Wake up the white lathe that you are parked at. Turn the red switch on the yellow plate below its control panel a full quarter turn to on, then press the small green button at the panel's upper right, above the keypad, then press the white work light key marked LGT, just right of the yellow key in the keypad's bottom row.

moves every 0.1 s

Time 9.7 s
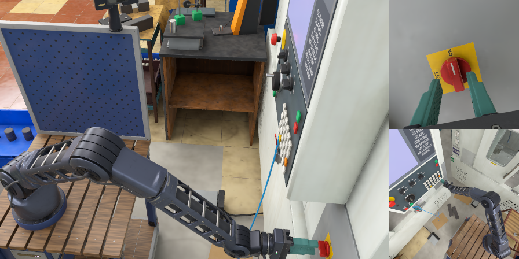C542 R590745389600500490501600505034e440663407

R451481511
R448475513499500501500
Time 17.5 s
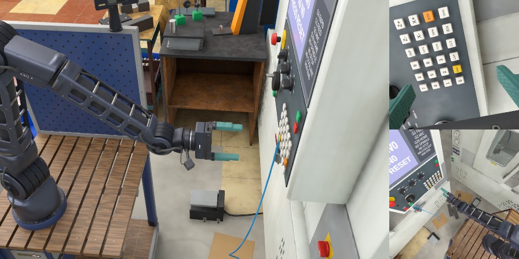C542 R535683437600500491500600500110e373613454

hold
hold
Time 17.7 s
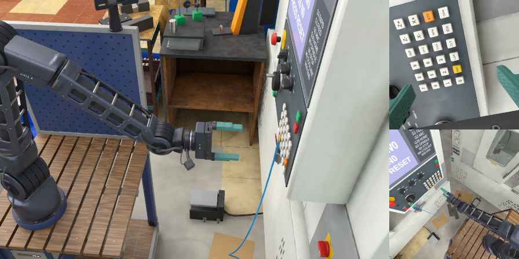C542 R535683437600500491500600500110e373613454

hold
hold
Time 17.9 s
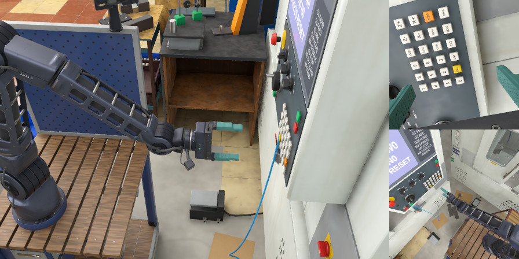C542 R535683437600500491500600500110e373613454

hold
hold
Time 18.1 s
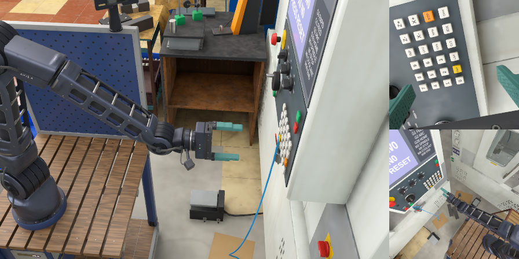C542 R535683437600500491500600500110e373613454

done
